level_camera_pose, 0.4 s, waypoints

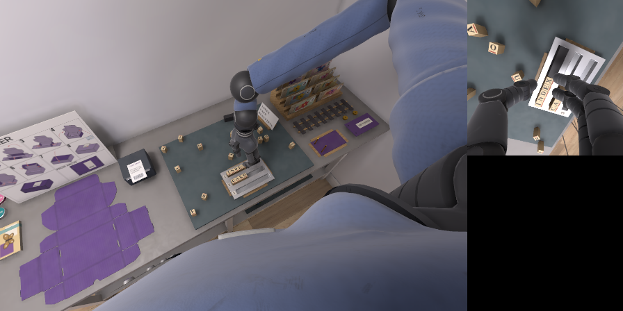R 39 797 438, 1 100 -2, 73 -2 -69, 27, tips 0 -26 177, 15 23 178, -15 24 178. Head -19 60. Camera 897, 0 87 49, 100 0 0
R510699360501600498573498431027t500500500i500500500m500500500 E500500

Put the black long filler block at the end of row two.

R505699386500600499559499419027m500501500 E500499
